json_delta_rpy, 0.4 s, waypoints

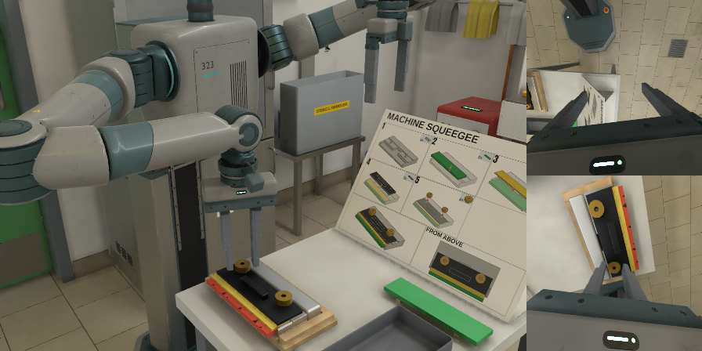R 436 -273 65, 0 0 -100, -58 -81 0, 38. L 452 204 296, 0 0 -100, 0 100 0, 128. Base. Camera 1005 -836 579, -62 68 -39, 75 67 -2

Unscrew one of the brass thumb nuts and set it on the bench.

{"right": {"position": {"x": -0.7, "y": 0.3, "z": -0.2}, "rotation": {"roll": 0.0, "pitch": 0.1, "yaw": -52.3}}, "left": {"position": {"x": 0.6, "y": 0.3, "z": -0.4}, "rotation": {"roll": 0.0, "pitch": -0.1, "yaw": 0.0}}, "base": {"forward": -0.1, "left": 0.1, "turn_left": 0.0}}
